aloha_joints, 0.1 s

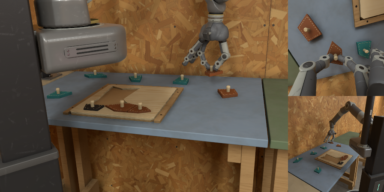R joints -9 57 10 75 -22 57 -108, 694 195 90, -2 6 -100, -38 92 6, 10, tips 0 -18 175, 30 107 170, 0 15 177, -30 106 172. Torso joints 880. Base. Camera -173 -687 366, 49 81 -31, 85 -53 -5
[-0.165, 0.989, 0.176, 1.317, -0.377, 0.990, -1.882, 0.07, 0.000, -0.018, 0.175, 0.030, 0.107, 0.170, 0.000, 0.015, 0.177, -0.030, 0.106, 0.172, 0.880, 0.000, 0.000, 0.000]

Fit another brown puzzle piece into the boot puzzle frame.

[-0.256, 0.869, 0.083, 1.557, -0.218, 0.824, -1.537, 0.00, 0.000, -0.013, 0.173, 0.030, 0.101, 0.173, 0.000, 0.006, 0.173, -0.030, 0.106, 0.171, 0.881, 0.000, 0.000, 0.000]
